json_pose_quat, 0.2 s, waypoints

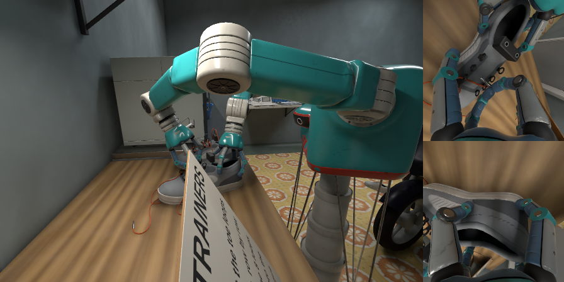R 370 195 58, 8 39 -92, -99 15 -3, 84, tips 0 -51 123, 55 0 123, 0 46 123, -58 0 124. L 445 283 110, -47 -6 -88, -72 -55 42, 0, tips 0 6 111, 76 0 122, 0 -7 112, -76 0 122. Base. Camera 207 803 364, 31 -90 -30, -95 -32 -3
{"right": {"position": [0.370, 0.195, 0.058], "rotation": [0.162, -0.642, 0.739, 0.121], "gripper": 0.084, "thumb": [0.000, -0.051, 0.123], "index": [0.055, 0.000, 0.123], "middle": [0.000, 0.046, 0.123], "ring": [-0.058, 0.000, 0.124]}, "left": {"position": [0.445, 0.283, 0.110], "rotation": [0.141, 0.857, -0.453, -0.203], "gripper": 0.000, "thumb": [0.000, 0.006, 0.111], "index": [0.076, 0.000, 0.122], "middle": [0.000, -0.007, 0.112], "ring": [-0.076, 0.000, 0.122]}, "base": [0.000, 0.000, 0.000]}

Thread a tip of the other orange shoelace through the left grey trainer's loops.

{"right": {"position": [0.370, 0.195, 0.055], "rotation": [0.162, -0.642, 0.739, 0.126], "gripper": 0.069, "thumb": [0.001, -0.017, 0.116], "index": [0.006, -0.003, 0.111], "middle": [0.012, 0.003, 0.108], "ring": [-0.023, -0.003, 0.121]}, "left": {"position": [0.446, 0.277, 0.104], "rotation": [0.136, 0.854, -0.455, -0.212], "thumb": [0.000, -0.011, 0.095], "index": [0.075, 0.000, 0.122], "middle": [0.000, 0.018, 0.085]}}
